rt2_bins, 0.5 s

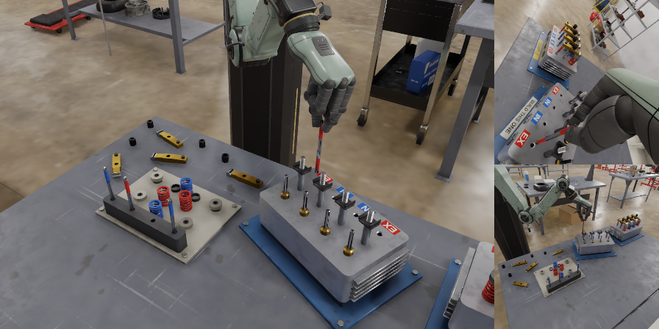R 456 426 257, 15 -2 -99, 42 91 5, 0, tips 20 45 149, 22 67 151, 8 54 75, -14 51 67. Base. Camera 1146 661 703, -69 -40 -61, -50 87 -1

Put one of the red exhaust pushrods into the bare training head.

0 128 128 121 128 128 130 255 128 128 128 128 128 128 128 128 128 128 128 128 128 128 128
